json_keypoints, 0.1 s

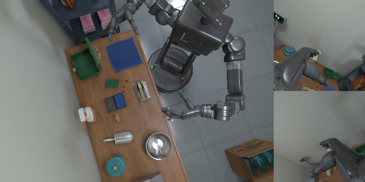R 363 -305 1465, 82 57 -8, 56 -82 -6, 96, tips 15 -12 123, 21 106 124, 4 106 125, -13 107 122, -28 104 102. L 499 16 1328, -25 -92 -30, -95 29 -8, 96, tips 15 12 123, 21 -106 124, 4 -106 125, -13 -107 122, -28 -104 102. Camera 634 -110 2155, -12 -6 -99, -45 89 0
{"right": {"points": [264.4, -372.9, 1473.7, 330.2, -257.1, 1468.2, 395.5, -352.8, 1461.0], "thumb": [14.9, -12.0, 123.1], "index": [21.1, 105.6, 124.2], "middle": [3.9, 106.3, 125.3], "ring": [-12.5, 106.7, 121.6], "little": [-28.2, 104.3, 102.2]}, "left": {"points": [529.2, 126.4, 1364.5, 443.4, 32.9, 1323.7, 554.1, -0.6, 1332.7], "thumb": [15.1, 12.0, 123.1], "index": [21.1, -105.7, 124.2], "middle": [4.0, -106.2, 125.3], "ring": [-12.6, -106.9, 121.5], "little": [-28.1, -104.4, 102.2]}}

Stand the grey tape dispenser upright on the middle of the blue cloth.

{"right": {"points": [265.1, -373.9, 1473.6, 330.9, -258.1, 1468.1, 396.2, -353.7, 1460.8]}, "left": {"points": [540.3, 48.3, 1283.4, 461.4, -29.2, 1209.0, 570.2, -66.8, 1223.2]}}
